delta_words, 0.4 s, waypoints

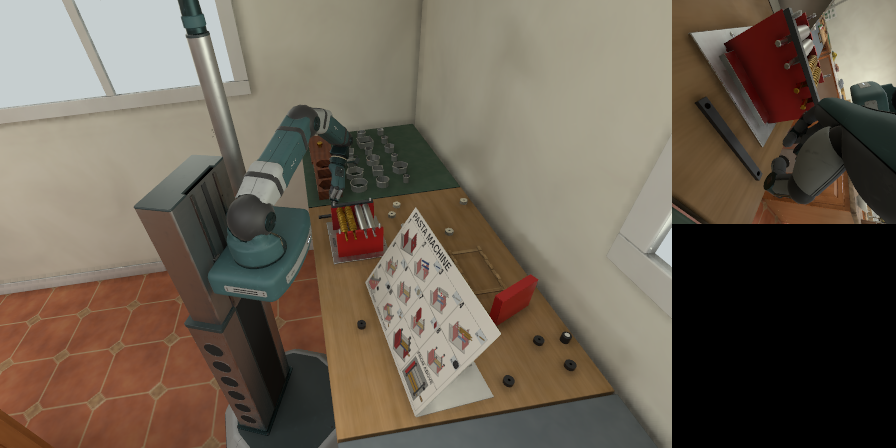R -79 794 1148, -42 90 -9, 14 -3 -99, 10, tips 18 29 107, 17 65 108, 6 43 74. Base. Camera 865, -5 62 78, 100 8 0

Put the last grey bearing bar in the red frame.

R right 14 down 75 near 3 tipleft 2 close 1t500500500i500500500m500500500 B500500500
